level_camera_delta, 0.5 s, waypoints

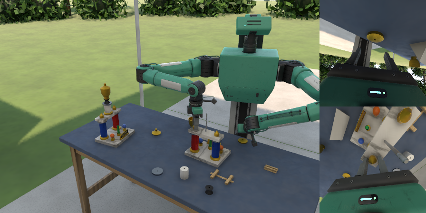R 168 696 1267, 0 100 0, 9 0 -100, 31. L 464 808 1375, 5 67 74, -100 0 7, 72. Base. Camera 869, -1 42 91, 100 3 0

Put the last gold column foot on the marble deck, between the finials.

R500500501499500500488 L500500500 B500500500
